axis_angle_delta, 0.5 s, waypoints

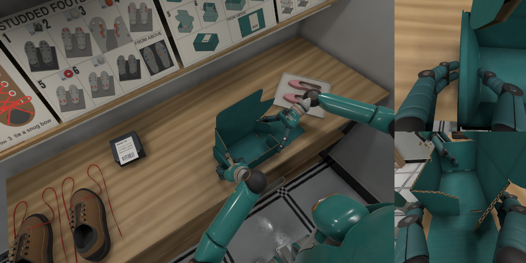R 502 -117 849, -2 89 -46, 100 3 0, 126, tips 0 -76 145, 12 77 144, -12 75 146. L 479 108 842, 63 3 -78, 5 -100 1, 34, tips 0 42 145, 12 -9 147, -12 -10 147. Base. Camera 203 298 1636, 51 -19 -84, -48 -87 -10

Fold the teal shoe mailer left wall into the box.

right position: 0.0 0.0 -0.1; rotation: 0.53 -0.55 0.65 0.2; gripper: 12.0; thumb: 0.0 1.0 0.4; index: 0.0 -0.7 0.3; middle: 0.0 -1.2 0.4
left position: 0.1 0.0 0.0; rotation: 0.57 -0.17 -0.81 0.4; gripper: 0.5; thumb: 0.0 -2.7 -0.6; index: 0.0 1.9 -0.9; middle: 0.0 1.8 -0.9
base: 0.0 0.0 0.0
